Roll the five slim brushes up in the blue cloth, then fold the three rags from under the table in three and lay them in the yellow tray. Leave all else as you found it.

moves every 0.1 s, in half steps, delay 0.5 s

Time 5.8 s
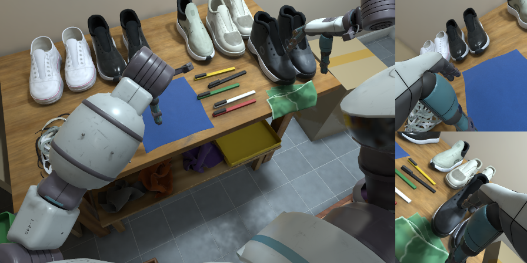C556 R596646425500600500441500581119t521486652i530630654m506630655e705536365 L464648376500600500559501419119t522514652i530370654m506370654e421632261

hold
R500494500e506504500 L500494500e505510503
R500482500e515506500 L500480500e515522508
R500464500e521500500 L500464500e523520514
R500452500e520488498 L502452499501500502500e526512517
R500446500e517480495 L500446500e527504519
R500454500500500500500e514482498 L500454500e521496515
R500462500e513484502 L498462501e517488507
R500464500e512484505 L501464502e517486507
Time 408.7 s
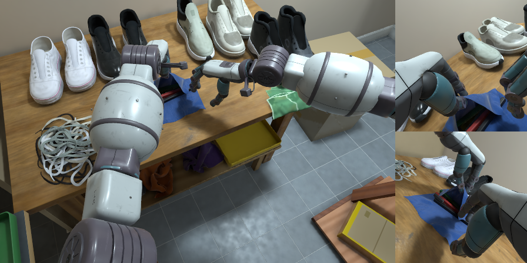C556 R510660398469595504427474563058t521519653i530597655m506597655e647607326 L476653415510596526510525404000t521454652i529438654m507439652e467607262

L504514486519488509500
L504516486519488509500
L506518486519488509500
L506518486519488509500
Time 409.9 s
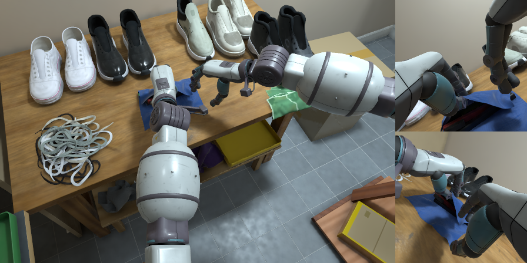C556 R510660398469595504427474563058t521519653i530597655m506597655e647607327 L475660407487578561526562426000t521454652i529438654m507439652e491638239

L501504496
L502506491e491500492
L503510489498500499500e490502488
L504512486
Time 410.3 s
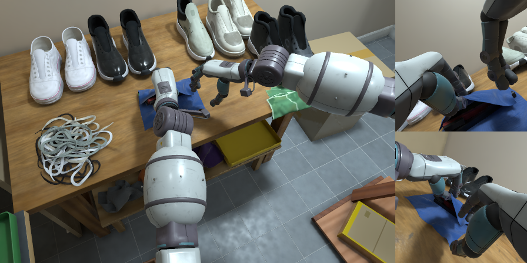C556 R510660398469595504427474563058t521519653i530597655m506597655e647607327 L475661406485576563526564428000t521454652i529438654m507439652e495640238

L508518485498500499500
L506516486
L505514488498500499500
L505520488
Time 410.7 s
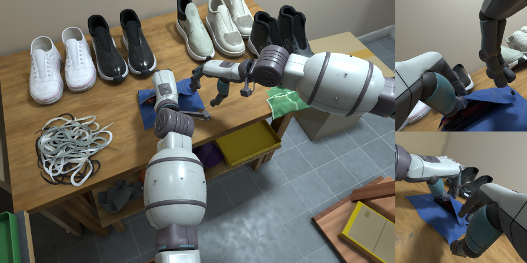C556 R510660398469595504427474563058t521519653i530597655m506597655e647607326 L475662405485577562526564428000t521454652i529438654m507439652e494640237

L502514493
L503512495
L501504498498500501500m500501500
Lt502490497
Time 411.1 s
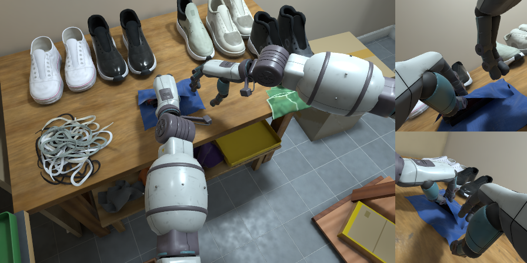C556 R510660398469595504427474563058t521519653i530597655m506597655e647607326 L476665402485578561527563427000t521454652i529438654m507439652e495642235

Lt502494498i500505498m499500500
Lt501497500i500502500m499499501
hold
Li500503499
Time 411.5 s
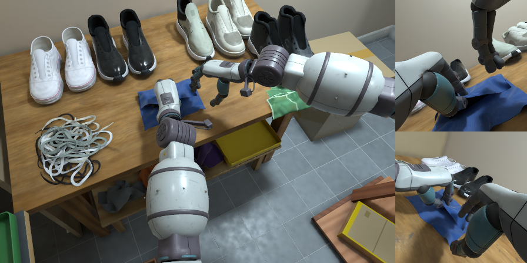C556 R510660398469595504427474563058t521519653i530597655m506597655e647607327 L477668400485578560527562426000t521453652i529438654m507438652e496643233

Lt502496499i500505498m500501500
Li500504499
L499500498t501502500i500497500m500494501
Lt501509501i500482502m500489501
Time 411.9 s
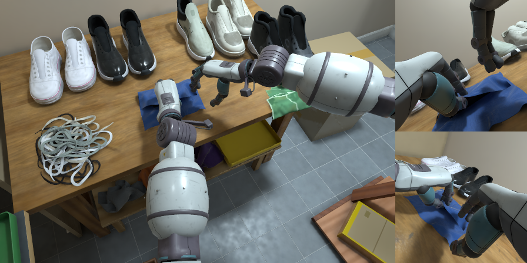C556 R510660398469595504427474563058t521519653i530597655m506597655e647607326 L477668400485579560527562426000t520454652i529437655m506438653e496642233

L501500498t501513501i500481500m500485500
L501498498i500482500m500484500
L503500495t500506500i500492498
hold
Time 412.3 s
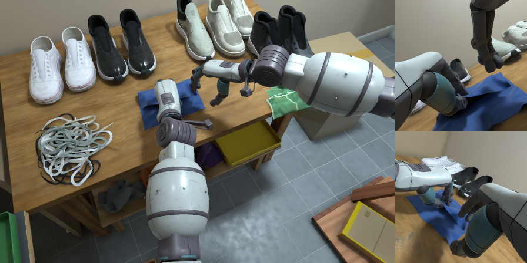C556 R510660398469595504427474563058t521519653i530597655m506597655e647607326 L477668400485579560527561426000t521454653i530437655m506437654e495643233

L501500498
L501498498
L503500495
L503500495
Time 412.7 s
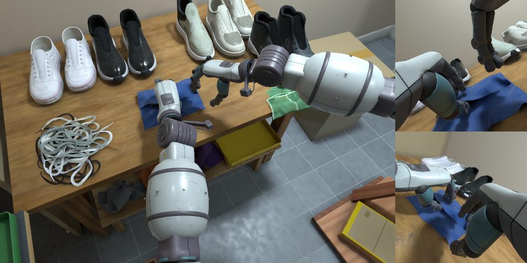C556 R510660398469595504427474563058t521519653i530597655m506597655e647607327 L477668399485579560527561426027t521466654i530418656m506420654e495643233

hold
L500498494
L498496486
L489494478
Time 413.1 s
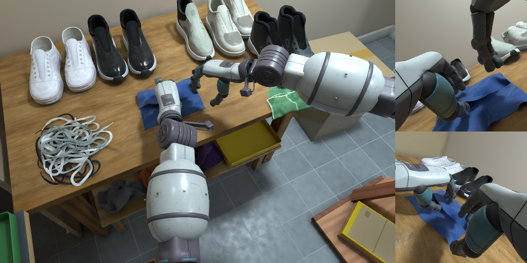C556 R510660398469595504427474563058t521519653i530597655m506597655e647607327 L478668399485579560527561426030t522467653i530417654m505416654e496643232

L474492474502500499500
L461492474502498499500
L456496478502498501500
R500500500 L453498481502498501500
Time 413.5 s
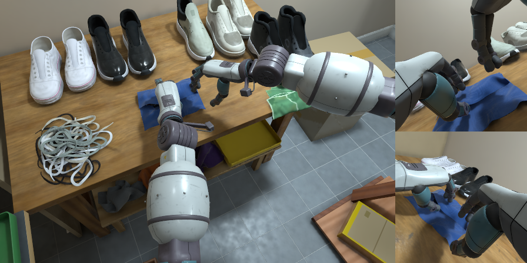C556 R510660398469595504427474563058t521519653i530597655m506597655e647607326 L478668397485579560527561426030t522467653i530417654m505416654e495643231

L453502481502496501500
L456500484
L467500487502498501500e480496487
L477498492e485496492
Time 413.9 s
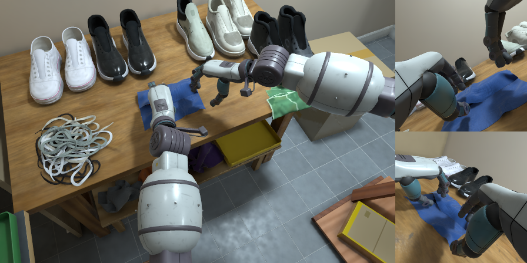C556 R510660398469595504427474563058t521519653i530597655m506597655e647607327 L472666392485578561527562427030t522467653i530417654m506416654e492644226

hold
L496500499
hold
hold
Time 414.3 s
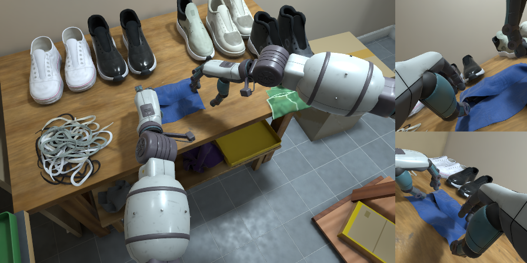C556 R510660398469595504427474563058t521519653i530597655m506597655e647607326 L462666389483577561528564428030t522467653i530417654m505416654e488644222

L499502504
L498504509
L496506516
L496506520
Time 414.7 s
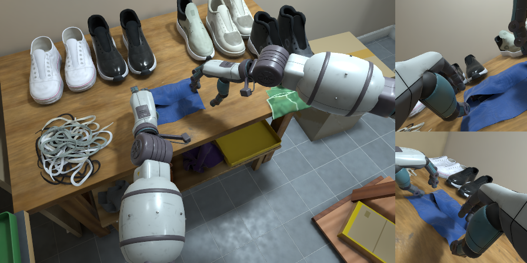C556 R510660398469595504427474563058t521519653i530597655m506597655e647607326 L460666388483577562528564429030t522467653i530417654m505416654e485643221

L496508520
L496508520
L495508518
L493508519
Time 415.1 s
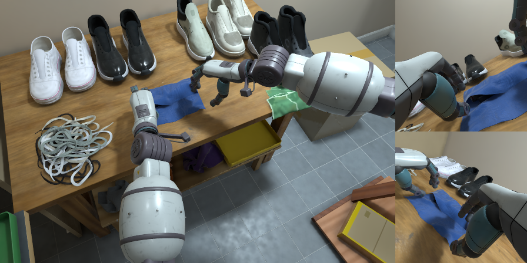C556 R510660398469595504427474563058t521519653i530597655m506597655e647607326 L459667390483577562528564429030t522467653i530417654m505416654e486643223

L491508517
L489504520
L489500520
L491500517
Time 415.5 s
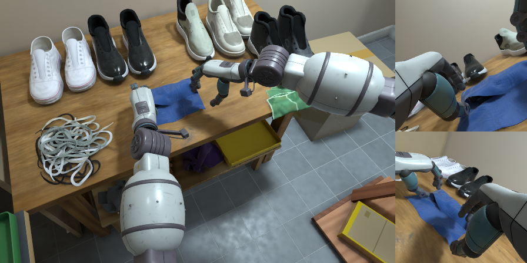C556 R510660398469595504427474563058t521519653i530597655m506597655e647607326 L458668394483577562528564429030t522467653i530417654m505416654e487642228

L491496513
L494494508
L497496503
hold
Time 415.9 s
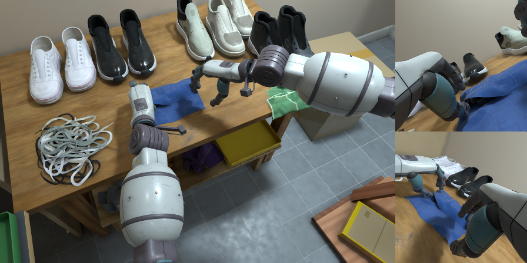C556 R510660398469595504427474563058t521519653i530597655m506597655e647607326 L456669398483577562528564429030t522467653i530417654m505416654e487640232

hold
hold
L501500502498502499500
L501502502493504496500
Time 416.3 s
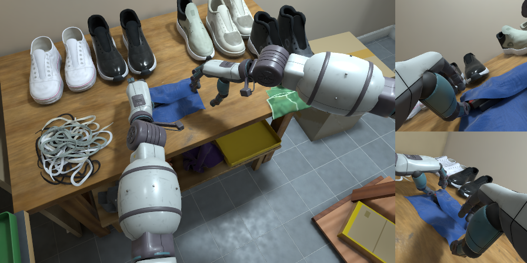C556 R510660398469595504427474563058t521519653i530597655m506597655e647607326 L455669400483577562528564429030t522467653i530417654m505416654e486639234

L499502504486506496500
L499502504482506495500
L499502504482508495500
L501504502481508493500
L499504502479508494500
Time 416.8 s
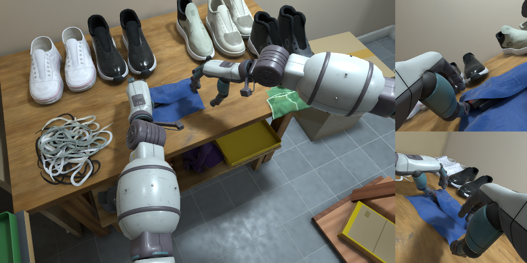C556 R510660398469595504427474563058t521519653i530597655m506597655e647607326 L455669401484577561528563428030t521467653i530417654m505416654e485638234

L499502502481508493500
L499502502486506494500
L498502501489504497500
L501500502493504498500
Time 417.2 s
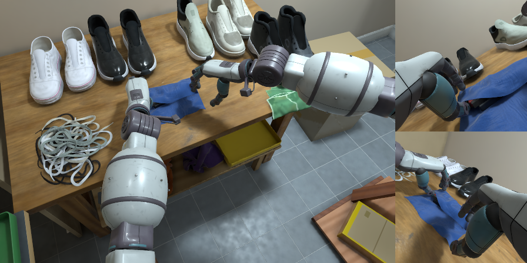C556 R510660398469595504427474563058t521519653i530597655m506597655e647607326 L456670401490586550526551418030t521467653i530417654m506416654e471629238

hold
hold
hold
hold
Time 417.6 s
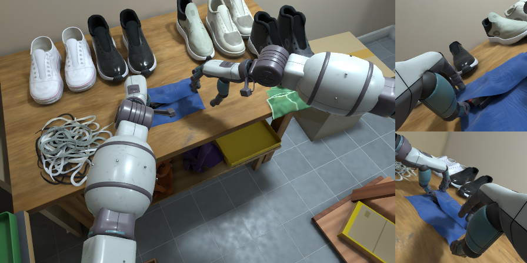C556 R510660398469595504427474563058t521519653i530597655m506597655e647607326 L456671401494591541524541412029t521466653i530417654m506416654e464621241

hold
Lm501500501
hold
hold
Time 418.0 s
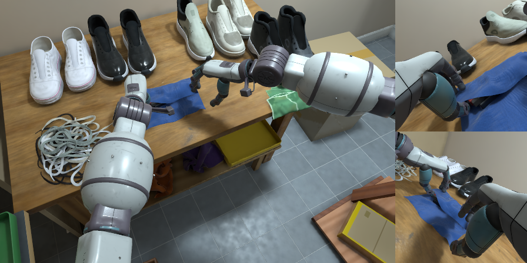C556 R510660398469595504427474563058t521519653i530597655m506597655e647607326 L456671401495592540523540411030t521467653i530417654m506416654e463620242

Lm500501500
hold
L500502500t500498500i500501500m499502500
L501502498504500501500t500495500i500504500m499505500
L502502493509500503500t500495500m500505500e505514482
L503504491514500504500t500495500i500504500m500505500
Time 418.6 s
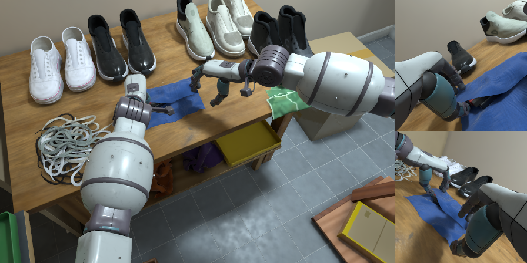C556 R510660398469595504427474563058t521519653i530597655m506597655e647607326 L456670401495592540523540411030t521467653i530417654m506417655e462620242

L503504491516500504500t500495500i500504500m500506500
L505504490520498504500t500495500i500504500m500506500
L503504491523496506500t500495500i500505500m500506500
L503502491523496508500t500495500i500505500m500506500
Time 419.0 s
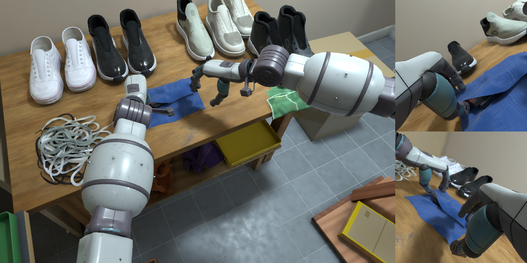C556 R510660398469595504427474563058t521519653i530597655m506597655e647607326 L456670401494590543523543413023t521463653i530420654m506420655e463622240

L503500489523494508500t500495500i500505500m500506500
L503500489523494508500t500495500i500505500m500506500
L501500489521494506500t500495500i500505500m500506500
L500496494509494503500t500495500i500505500m500506500
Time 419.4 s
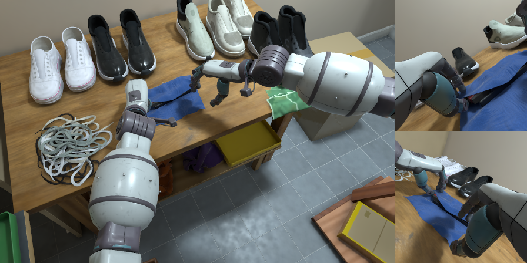C556 R510660398469595504427474563058t521519653i530597655m506597655e647607326 L456671399491584553522553418013t522458653i530424654m506426655e467627236

L499494498496494501500t500495500i500505500m500505499
L498494501494496500500t500494499i500506499
Li500507499
Lt500493498i500506498m500503499
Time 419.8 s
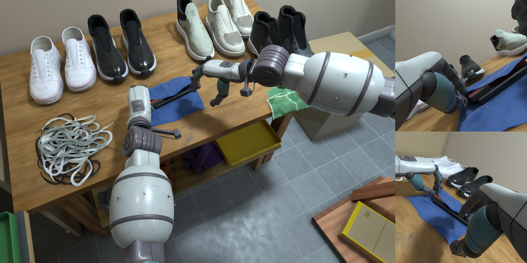C556 R510660398469595504427474563058t521519653i530597655m506597655e647607326 L456670397486574565522567429000t522452654i530430655m506433655e481638230

Lt501487496i500509497m501505498
Lt501482493i499512495m501506497
hold
Lt501483494
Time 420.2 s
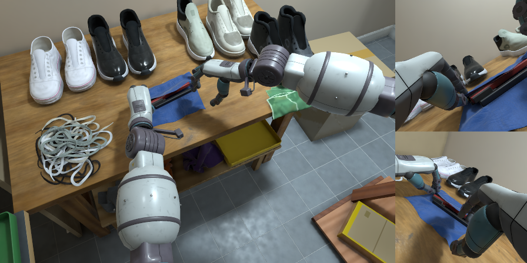C556 R510660398469595504427474563058t521519653i530597655m506597655e647607326 L456669397483575564524566429000t522450654i530433656m505438655e486640230

hold
R501500502t500501500i500497499m500498499
R502500512503498503500t500505500i500494499m500495499
R503502524509494508500m500495500
R503504539514492512500t500505500i500496500m500496500
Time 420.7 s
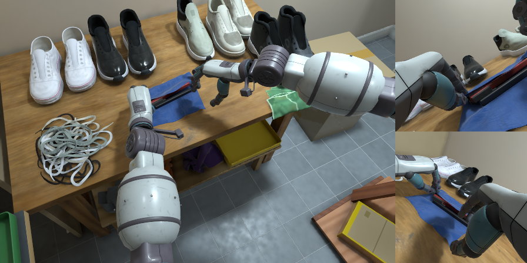C556 R510660398469595504427474563058t521519653i530597655m506597655e647607326 L456669397483575564524566429000t522449654i530434655m506440654e486640230

R502504548517490516500t500504500m500496500
R502504548517490516500t500499500i500501500m499500500e501470523
R502504541515490514500t500504500i500497500m500499500e499468523
R501506537512492513500t500501500i500499500e491482513 L500500500
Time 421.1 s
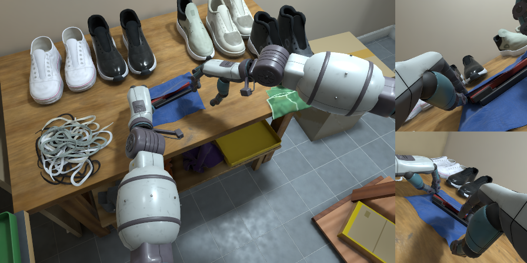C556 R510660399468595504427472562054t521520653i530594654m506595654e647607327 L456669397483575564524566429000t521449654i530434655m506440654e486640230

R498506534512494511500t500503500e482508497
R494508529510494512500t500508499i500496500m500496500e474532483
R491512526509494510500t500501500i500499500m500500501e463556467
R484516532512496511500t500498500i500501500
